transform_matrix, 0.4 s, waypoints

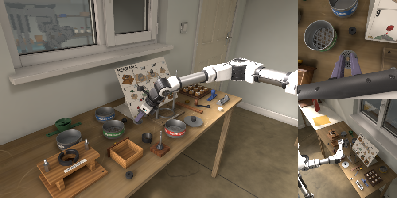R 912 234 70, 50 19 -85, 36 -93 0, 16. Base. Camera 321 811 590, 60 -66 -45, -73 -68 2
matrix: 0.792 0.357 0.496 0.912 0.301 -0.934 0.192 0.234 0.532 -0.003 -0.847 0.070; gripper: 0.016
base: 0.000 0.000 0.000

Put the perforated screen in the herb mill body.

matrix: 0.774 0.417 0.477 0.901 0.350 -0.909 0.228 0.279 0.528 -0.010 -0.849 0.227; gripper: 0.000
